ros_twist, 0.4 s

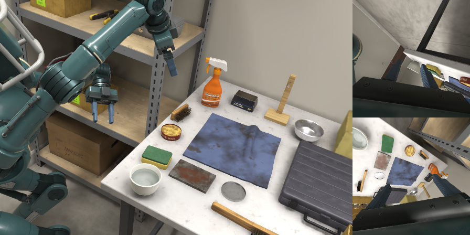R 547 -123 1177, 40 20 -89, 0 98 22, 110. L 374 3 868, -5 -87 -50, 95 11 -28, 50. Camera 238 -1002 1633, 31 75 -58, 95 -29 14

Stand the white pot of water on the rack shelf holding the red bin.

right_twist: {linear: {x: 0.000, y: 0.000, z: 0.000}, angular: {x: 0.00, y: 0.00, z: 0.00}}
right_gripper: {position: 0.110}
left_twist: {linear: {x: 0.045, y: -0.224, z: 0.059}, angular: {x: 0.22, y: -0.48, z: -0.47}}
left_gripper: {position: 0.042}
